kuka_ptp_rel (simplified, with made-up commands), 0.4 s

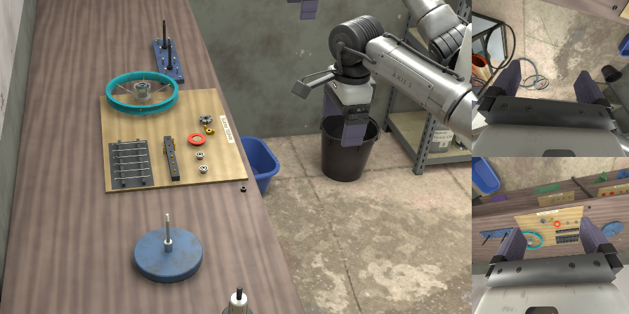R joints 150 54 -125 103 -55 99 -139, 431 -330 1243, 0 0 -100, 0 100 0, 94. L joints 122 32 -98 94 118 -98 62, 497 135 1204, 0 0 -100, 0 -100 0, 94. Torso joints 287. Base. Camera 938 1021 1830, -21 -78 -60, -97 23 5

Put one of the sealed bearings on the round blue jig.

R: PTP_REL {A1 0.13, A2 0.21, A3 -0.04, A4 0.39, A5 0.06, A6 0.05, A7 0.20}
L: PTP_REL {A1 0.00, A2 0.15, A3 0.01, A4 0.46, A5 0.12, A6 0.08, A7 0.29}
SET_base({forward 53.7, left -1.0, turn_left 9.05})
